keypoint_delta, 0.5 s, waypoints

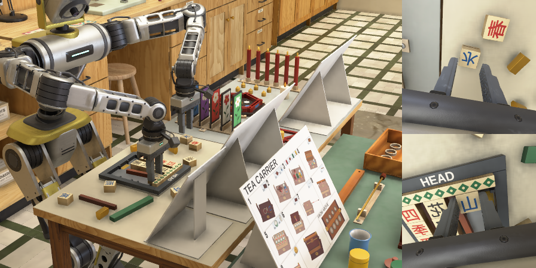R -138 845 1623, -1 100 1, -49 0 -87, 31. L -53 822 1926, 0 100 0, -55 0 -83, 35. Base. Camera 879, 0 40 92, 100 0 0

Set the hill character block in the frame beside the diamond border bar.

R502501503497500493505500507 B500500500
